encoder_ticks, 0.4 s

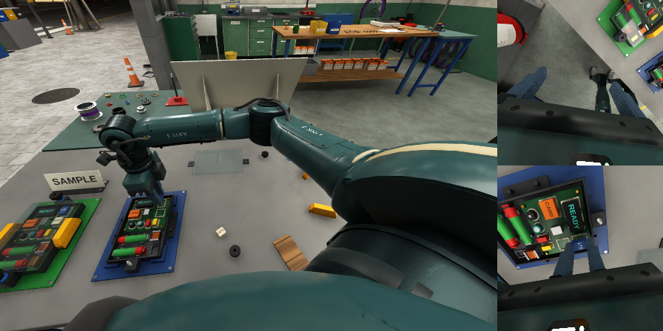R joints 80 15 -85 80 -100 91 4, 497 -32 57, -1 -1 -100, 87 -50 0, 23. L joints -24 119 26 97 116 -86 19, 421 416 237, 0 0 -100, 0 -100 0, 110. Torso joints 396. Base. Head -37 44. Camera 95 -49 478, 58 -43 -69, -60 -80 0
2954,2223,1079,2958,910,3080,2097,23,1774,3405,2342,3152,3371,1073,2260,110,396,0,0,2048,1631,2549

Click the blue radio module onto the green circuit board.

2948,2225,1075,2960,905,3075,2097,0,1774,3406,2342,3152,3371,1073,2260,110,396,0,0,2048,1631,2548
